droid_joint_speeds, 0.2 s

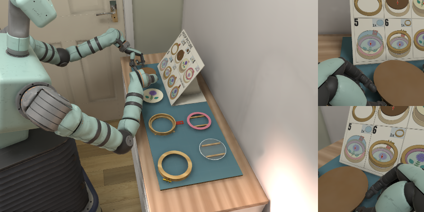R joints 54 18 -31 94 41 -72 100, 625 39 38, 7 71 -70, 97 -20 -11, 9, tips 13 24 105, 12 55 105, 5 37 63. L joints 51 32 -6 78 93 -82 42, 649 156 37, -22 -69 -69, -97 20 11, 10, tips 13 -23 105, 13 -55 105, 6 -37 63. Torso joints 101. Base. Camera 63 -907 884, 41 61 -68, 84 -55 1

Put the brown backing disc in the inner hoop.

[-0.23, 0.35, 0.08, 0.47, 0.19, 0.05, 0.06, 0.88, 0.000, 0.000, 0.000, 0.010, -0.002, -0.005, 0.000, 0.000, 0.000, -0.06, -0.08, -0.09, 0.38, -0.13, 0.06, 0.44, 0.87, 0.000, 0.000, 0.000, 0.000, 0.000, 0.000, 0.000, 0.000, 0.000, 0.001, 0.000, 0.000, 0.00]
